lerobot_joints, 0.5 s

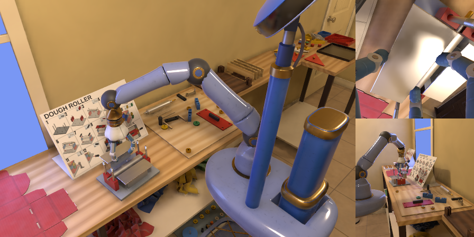R joints -28 41 32 76 -21 69 -126, 430 402 113, -1 1 -100, -99 -11 1, 70, tips 0 -49 147, 34 20 146, -34 20 146. Torso joints 516. Base. Camera -396 796 909, 62 -53 -58, -66 -75 -1
{"j1.pos": -28.0, "j2.pos": 41.2, "j3.pos": 31.6, "j4.pos": 75.9, "j5.pos": -21.2, "j6.pos": 68.8, "j7.pos": -125.7, "grip.pos": 49, "thumb_x.pos": 0.0, "thumb_y.pos": -48.6, "thumb_z.pos": 146.8, "index_x.pos": 34.4, "index_y.pos": 20.4, "index_z.pos": 146.2, "middle_x.pos": -34.0, "middle_y.pos": 20.3, "middle_z.pos": 146.4, "t1.pos": 516.5, "forward.pos": 0.0, "left.pos": 0.0, "turn_left.pos": 0.0}

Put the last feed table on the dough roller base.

{"j1.pos": -28.0, "j2.pos": 41.3, "j3.pos": 31.3, "j4.pos": 77.2, "j5.pos": -21.3, "j6.pos": 67.1, "j7.pos": -125.1, "grip.pos": 38, "thumb_x.pos": 0.0, "thumb_y.pos": -35.6, "thumb_z.pos": 145.4, "index_x.pos": 32.1, "index_y.pos": 12.1, "index_z.pos": 145.1, "middle_x.pos": -31.8, "middle_y.pos": 11.9, "middle_z.pos": 145.3, "t1.pos": 516.5, "forward.pos": 0.1, "left.pos": 0.2, "turn_left.pos": 0.0}
